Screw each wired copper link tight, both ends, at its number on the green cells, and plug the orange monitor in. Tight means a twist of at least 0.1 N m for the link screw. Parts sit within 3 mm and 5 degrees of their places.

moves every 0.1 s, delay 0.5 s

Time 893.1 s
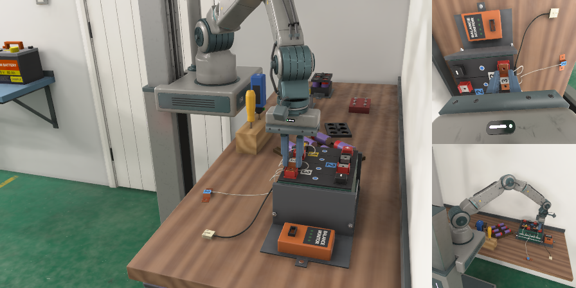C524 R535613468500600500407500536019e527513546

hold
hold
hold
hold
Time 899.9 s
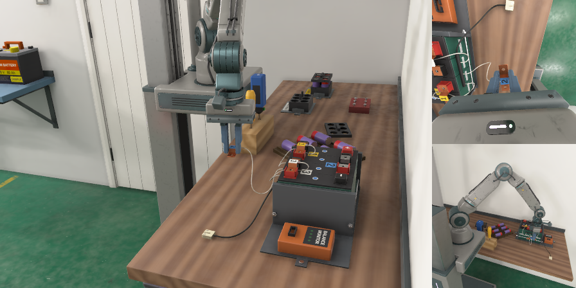C524 R507610488500600499403500523019e513494555

R552491483500504500500
R552492484500504500500
R551494484499503500500
R546498486499502499500
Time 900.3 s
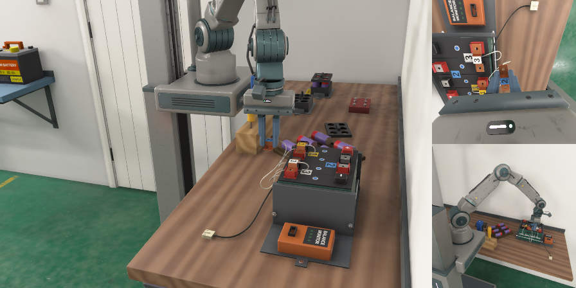C524 R527606482499600500404499528019e522497556

R539503488
R528509491500501500500
R518513494
R508513497
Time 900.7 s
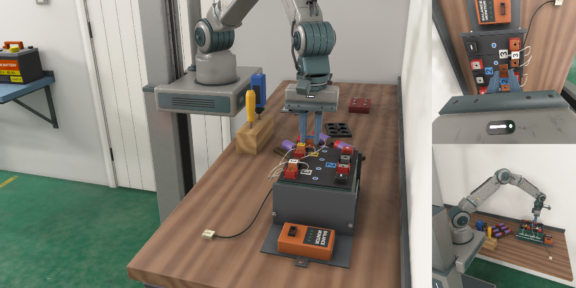C524 R549602475499600500406499533019e532505554

R502510499
hold
hold
R500500501
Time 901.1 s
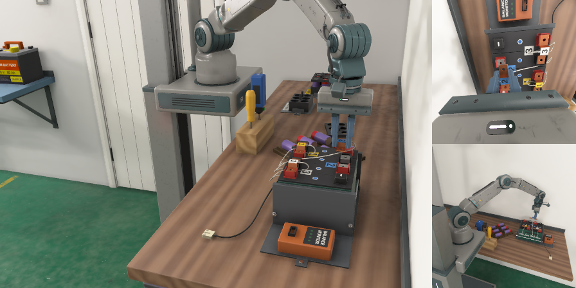C524 R564605471499600500406499535019e538516550

hold
R500500500
hold
hold
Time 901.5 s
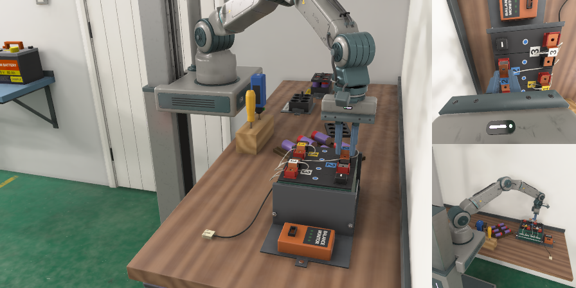C524 R565608470499600500406499535019e540519549

R499503500501500499500
R499507500
R499509500502501498500
R500509500
R499507500
R500505500
R500504500
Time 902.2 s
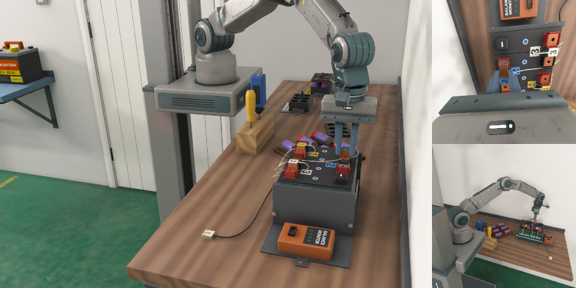C524 R565609470500600500406500535019e539520549

R500503500
hold
R500500500
hold
